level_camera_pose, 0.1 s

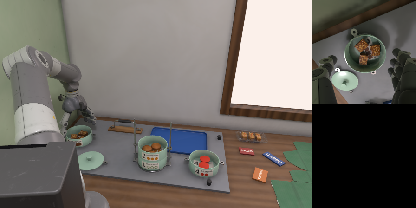R -388 678 1069, 0 100 0, 54 0 84, 146, tips 0 -86 176, 30 84 178, 0 84 178, -30 83 178. Base. Camera 777, 1 45 89, 100 -1 0
R403669517500600500554500584146t500500500i500500500m500500500r500500500 B500500500

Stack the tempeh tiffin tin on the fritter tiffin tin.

R403670518500600500556500583146
